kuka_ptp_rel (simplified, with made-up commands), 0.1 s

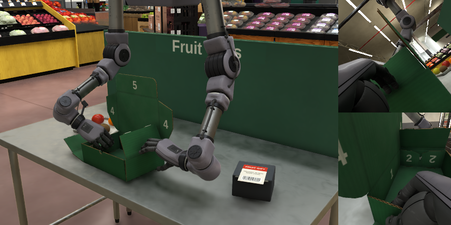R joints -3 -2 69 42 -99 -79, 182 -132 843, -61 10 -79, 8 100 6, 0, tips 15 39 124, 21 53 126, 5 52 125, -11 50 122, -28 48 110. L joints -2 17 48 106 -96 -133, 228 171 879, 9 -78 -62, -5 62 -79, 60, tips 15 -9 124, 24 -84 125, 5 -85 125, -14 -85 122, -36 -85 109. Torso joints 697. Base. Camera 1047 1014 1423, -69 -65 -31, -68 73 -2

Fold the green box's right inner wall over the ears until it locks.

R: PTP_REL {A1 -0.11, A2 0.22, A3 0.12, A4 0.12, A5 -0.05, A6 -0.02}
L: PTP_REL {A1 -2.84, A2 -0.94, A3 6.87, A4 -2.45, A5 3.09, A6 3.94}
L: GRIP(58.0)
